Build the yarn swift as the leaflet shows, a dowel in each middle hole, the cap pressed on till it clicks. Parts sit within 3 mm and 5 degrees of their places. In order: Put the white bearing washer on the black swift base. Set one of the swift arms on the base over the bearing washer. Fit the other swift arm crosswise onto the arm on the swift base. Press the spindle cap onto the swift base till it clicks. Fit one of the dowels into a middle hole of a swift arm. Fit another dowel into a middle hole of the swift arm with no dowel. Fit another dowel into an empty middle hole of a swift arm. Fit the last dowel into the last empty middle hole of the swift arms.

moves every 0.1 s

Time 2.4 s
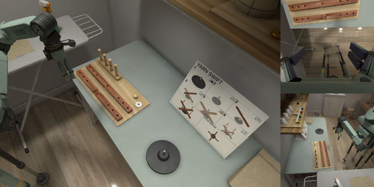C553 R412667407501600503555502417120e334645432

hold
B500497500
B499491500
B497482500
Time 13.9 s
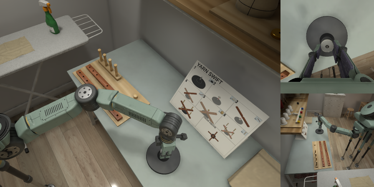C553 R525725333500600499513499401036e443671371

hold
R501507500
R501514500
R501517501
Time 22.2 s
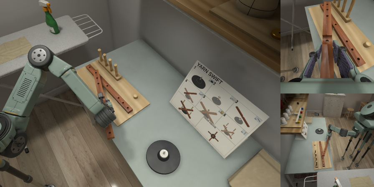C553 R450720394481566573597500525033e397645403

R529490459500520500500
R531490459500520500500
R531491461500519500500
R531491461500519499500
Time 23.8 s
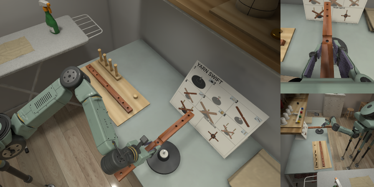C553 R513709331558566547563500422033e433654380

R521517489500508499500
R510520496
R503517499
R500509501
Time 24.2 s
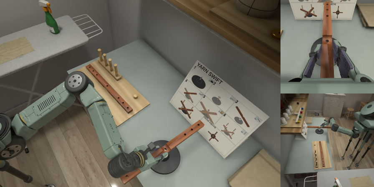C553 R519716328562566543557500418033e436659378

hold
R499500501
hold
R500500500500500500500
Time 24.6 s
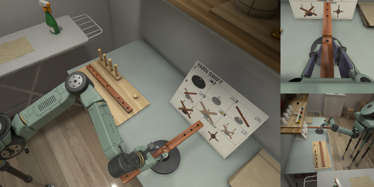C553 R518717328562566543557499418033e436659378

hold
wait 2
R499501500
R499504500
R500507500
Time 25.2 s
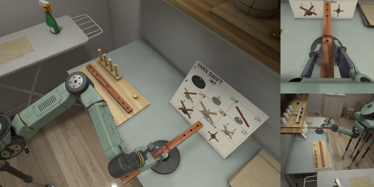C553 R518718328562566543557499418033e436660378

R500509499
R500510500
R499509500
R500505500
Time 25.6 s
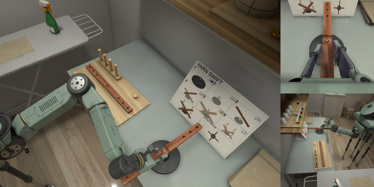C553 R518722328562566543557499418033e436662378

hold
hold
hold
R500505500
R500510500
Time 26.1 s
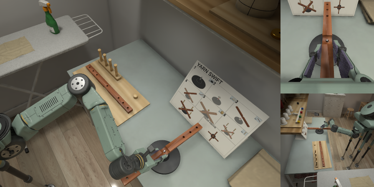C553 R518724328562566543557499418033e437663378

R499511500
R499509499
hold
R500501500
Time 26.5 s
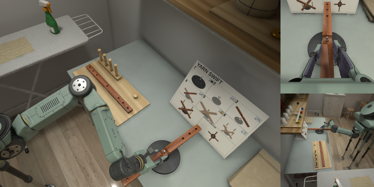C553 R518727328562566543557499418033e438665378

hold
hold
R500500500500500500517
hold
hold
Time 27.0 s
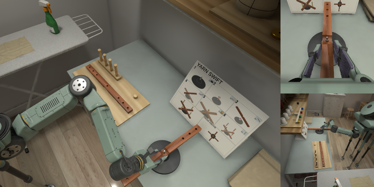C553 R518727328562566543557499418041e437665378

hold
hold
hold
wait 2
R494487496
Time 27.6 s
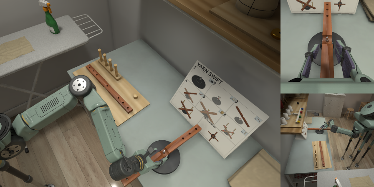C553 R518727328562566543557499418051e437665378

R488475495500498500504
R482473509500493500500
R478480526500487500500
R476487538501482500500
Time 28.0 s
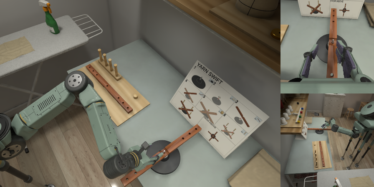C553 R512718330559566547563499422055e434659380

R476492542501481500500
R477496545500480500500e486493513
R477498545500480501500
R477498544501480501500
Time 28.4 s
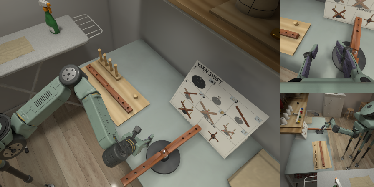C553 R501714350542566563584499445055e428656386

R477499543501480500500
R477500544500480500500
R477500543500480500500
R476500543501480501500
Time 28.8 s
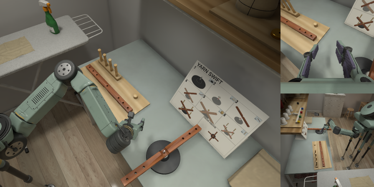C553 R491714369522566572596499472055e421656393

R477500542501481501500e484492510
R477500543501480500500e482486508
R477500543500480500500e482490509
R477501542500481500500
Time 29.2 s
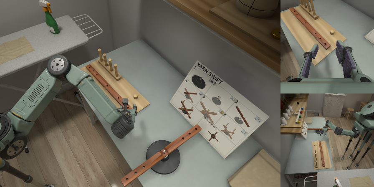C553 R481714387500565576600500500055e414653397

R477501542500481500500
R477501542501481500500
R477502542501481501500
R477503542500481501500
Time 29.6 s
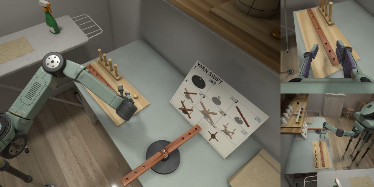C553 R471715405478565573596500529055e407654402

R477504541500481500500e487494505
R477505541501481500500e489493503
R478507540501482500500
R479516537500485500500
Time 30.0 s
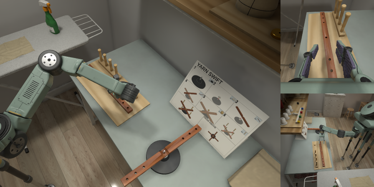C553 R461717423458564564584500554055e402654405

R482524531500488500500
R487527521
R492525511501498500500
R496514504
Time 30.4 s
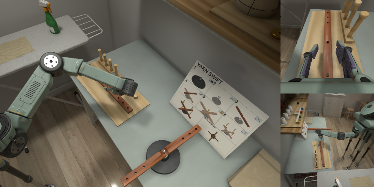C553 R455727433451564559577500564055e400660408

R499505501500500500500
hold
hold
R499509503
